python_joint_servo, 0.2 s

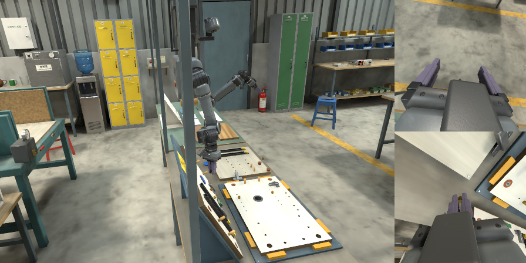R joints 16 -4 110 117 -43 -106 -115, 41 -601 65, 1 -11 -99, 71 -70 9, 10. L joints 24 5 -3 108 10 -88 -8, 640 277 287, 69 7 -72, 2 -100 -7, 94. Torso joints 498. Base. Camera -220 -1851 821, 14 92 -37, 99 -16 -4
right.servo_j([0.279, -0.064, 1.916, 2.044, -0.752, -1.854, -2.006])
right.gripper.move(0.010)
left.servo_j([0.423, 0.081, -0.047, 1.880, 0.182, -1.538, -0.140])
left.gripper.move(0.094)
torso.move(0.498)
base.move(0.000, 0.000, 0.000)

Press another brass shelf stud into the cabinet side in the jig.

right.servo_j([0.238, 0.006, 1.781, 1.980, -0.705, -1.846, -1.815])
right.gripper.move(0.000)
